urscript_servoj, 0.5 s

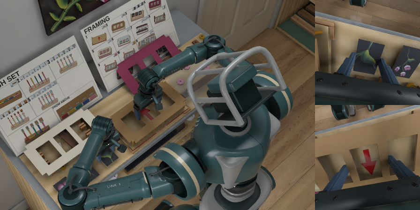R joints 80 12 -85 97 -99 95 -95, 399 21 64, -2 -2 -100, 0 100 -2, 97. L joints 81 65 -94 122 -100 82 -122, 371 262 31, 1 0 -100, 0 100 0, 57. Torso joints 384. Base. Camera -326 693 1588, 39 -39 -83, -67 -74 3
servoj([1.3942, 0.2017, -1.4919, 1.6875, -1.7242, 1.6511, -1.6662]) # right
rq_move(30) # right
servoj([1.4188, 1.1397, -1.6448, 2.1361, -1.7470, 1.4249, -2.1336]) # left
rq_move(123) # left
set_torso([0.384])
set_base([0.000, 0.000, 0.0000])

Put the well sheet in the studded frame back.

servoj([1.3874, 0.1956, -1.4987, 1.6898, -1.7328, 1.6447, -1.6567]) # right
rq_move(59) # right
rq_move(150) # left
set_base([0.000, 0.000, 0.0001])
